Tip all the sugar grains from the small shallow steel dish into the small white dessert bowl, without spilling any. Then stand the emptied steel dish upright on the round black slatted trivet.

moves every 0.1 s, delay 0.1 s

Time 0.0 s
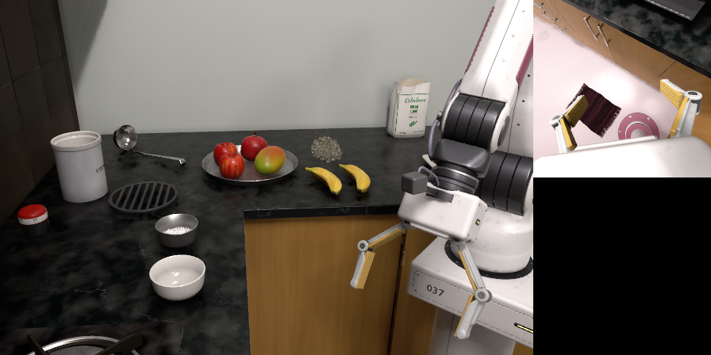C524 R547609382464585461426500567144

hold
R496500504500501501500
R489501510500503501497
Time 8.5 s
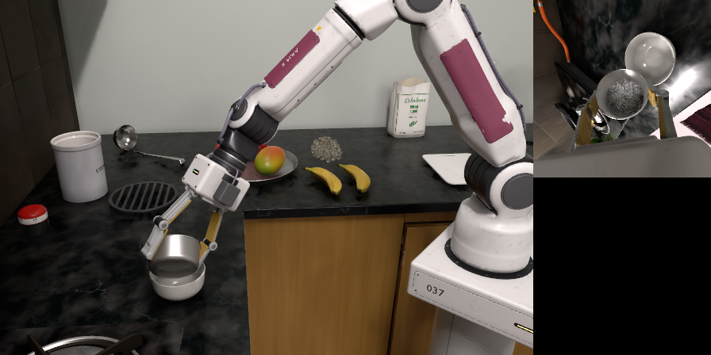C524 R459615427449576461565565541087

R494500506477519496500
R495500506477516497500
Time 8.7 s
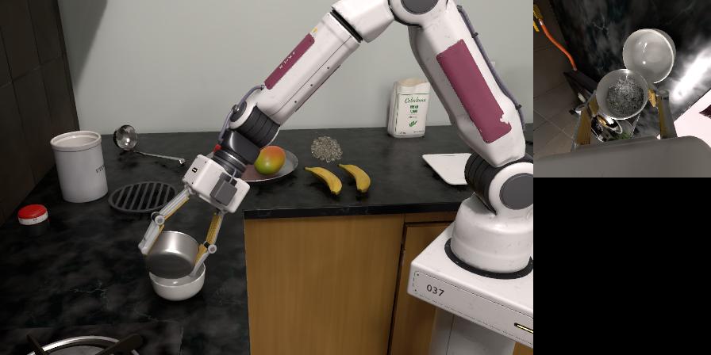C524 R458615427447573458570566527087

R496499506478514498500
R497499506479511498500
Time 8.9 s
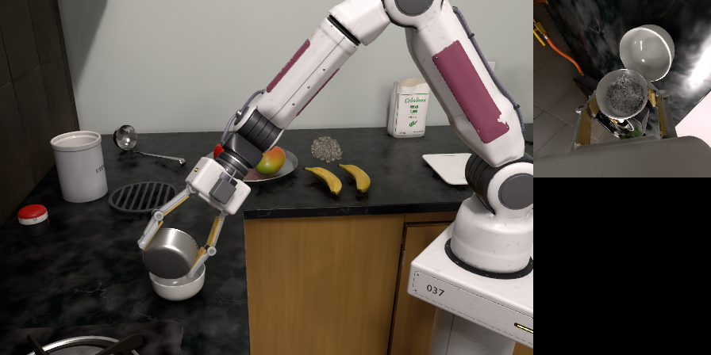C524 R457615429442567452573568506087

R498499506482509499500
R499500506484507499500
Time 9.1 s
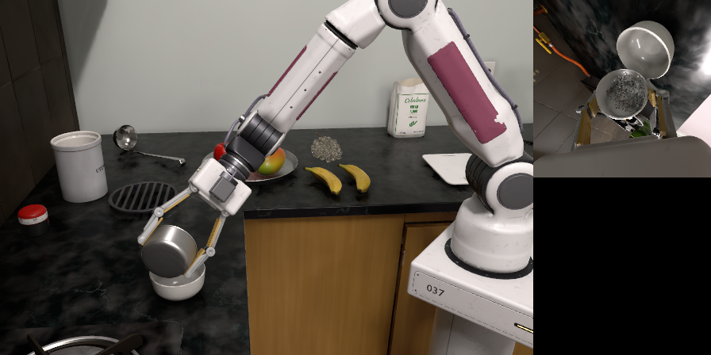C524 R456615430440561448574566492087

R500501506486506500500
R500501505486505500500
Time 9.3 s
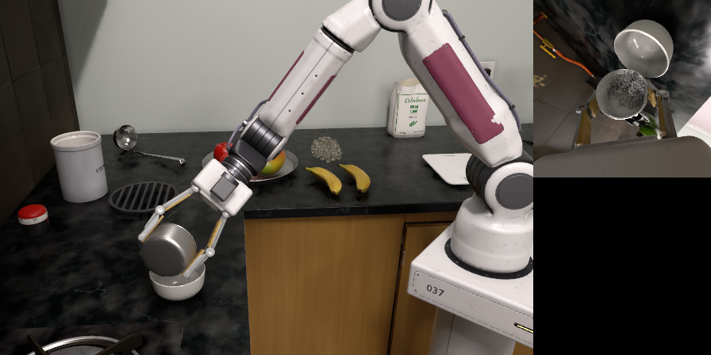C524 R456615431438557446574565484087

R500501505487504500500
R500502505487504500500
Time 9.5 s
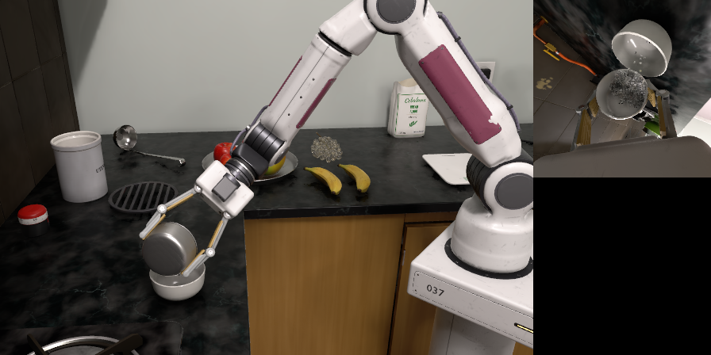C524 R456615432436551443573563474087

R501502505487503500500
R501503505487503501500
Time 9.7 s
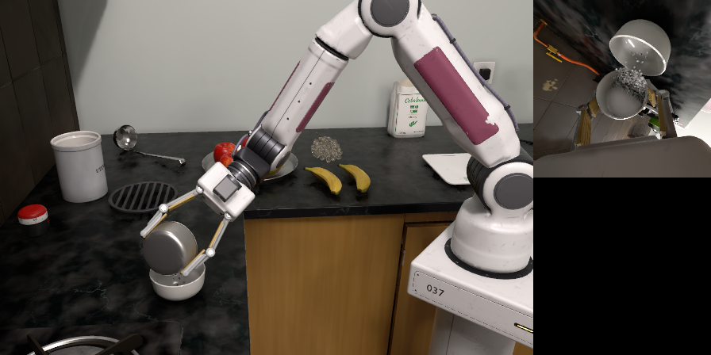C524 R456616433435547441573561468087

R501502505487502501500
R501502505487502501500
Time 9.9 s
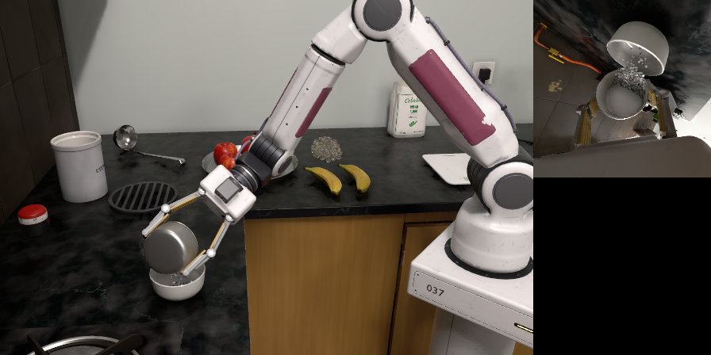C524 R456616434433541438572558462087

R501503506487502501500
R502503505486502501500
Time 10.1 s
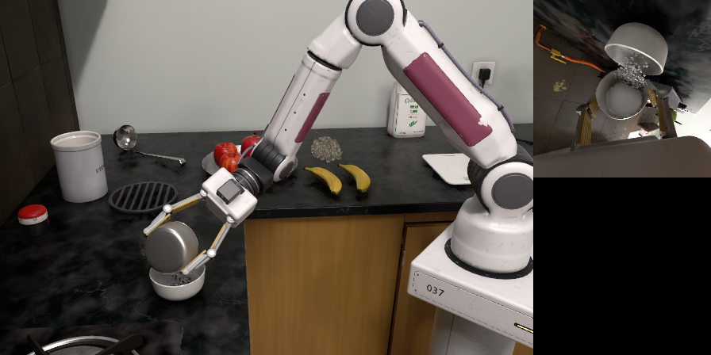C524 R456616435432536436571555456087

R502503505487501501500
R502503505488500501500
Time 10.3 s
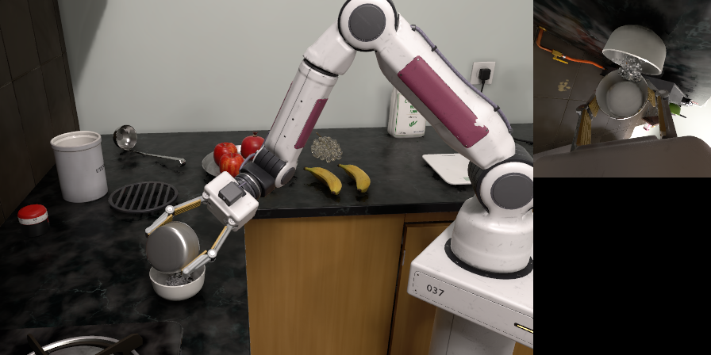C524 R457617436431530434570552451087

R501502504490500501500
R501501503
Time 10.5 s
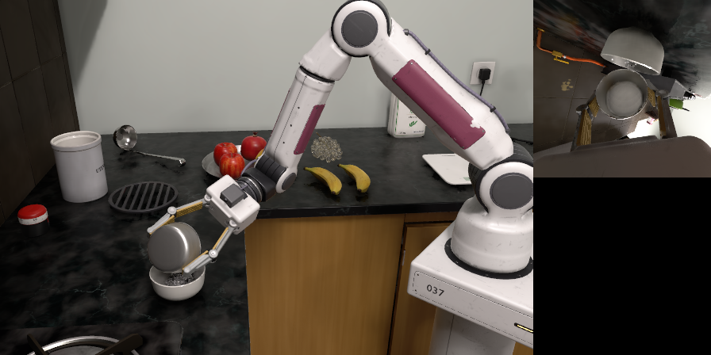C524 R457618436431525432570548447087

R501500502497500500500
R500499500499500500500
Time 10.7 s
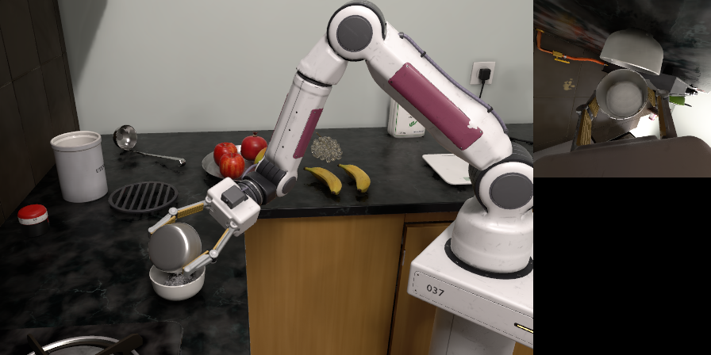C524 R457618437431522431569547445087

R500500500
hold
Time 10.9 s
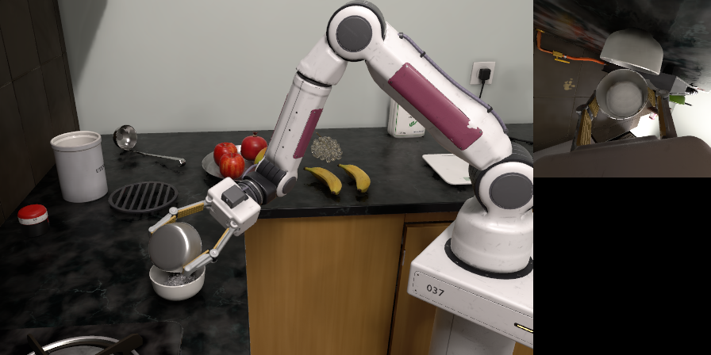C524 R457618437431522431570546445087

hold
hold
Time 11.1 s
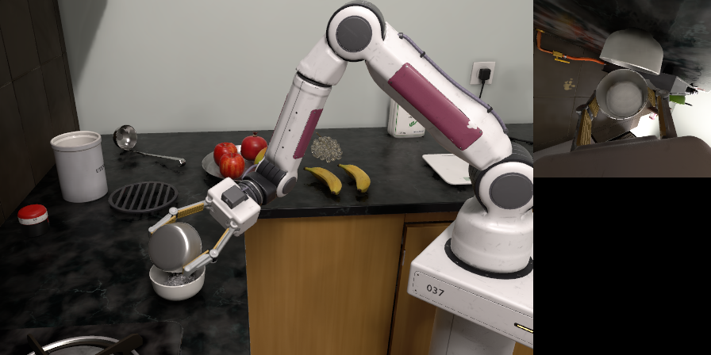C524 R457618437431522431569546445087

R499497503505499502500
R497493507510497503500
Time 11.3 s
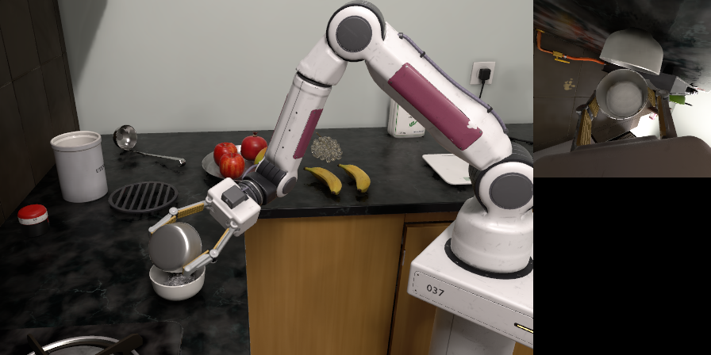C524 R457618437431522431569546445087

R494489514517494505500
R492488521522491507500
